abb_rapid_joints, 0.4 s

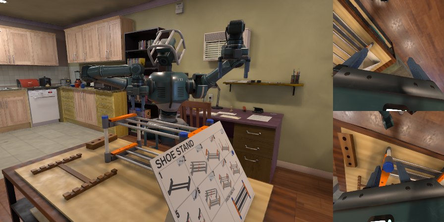R joints 120 59 -99 130 -67 94 -96, 320 -214 242, 0 -2 -100, 24 97 -2, 42. L joints 129 30 -103 62 -63 112 -152, 510 229 419, -1 0 -100, 10 99 0, 110. Torso joints 384. Base. Camera 1355 -199 436, -97 13 -20, 14 99 0
T_ROB_R: MoveAbsJ [120.4,59.5,-99.1,130.4,-67.4,94.2,-95.7], vmax, fine, tool0;
T_ROB_R: g_MoveTo 42.0;
T_ROB_L: MoveAbsJ [128.7,29.7,-103.3,62.0,-63.1,111.6,-152.5], vmax, fine, tool0;
T_ROB_L: g_MoveTo 110.0;
Set_torso [384.1];
Set_base [0.0,0.0,0.0];

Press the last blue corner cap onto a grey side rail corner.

T_ROB_R: MoveAbsJ [124.8,59.0,-94.5,128.1,-60.4,99.6,-95.3], vmax, fine, tool0;
T_ROB_L: MoveAbsJ [128.7,29.7,-103.3,62.1,-63.1,111.6,-152.4], vmax, fine, tool0;
Set_base [0.1,0.0,0.0];
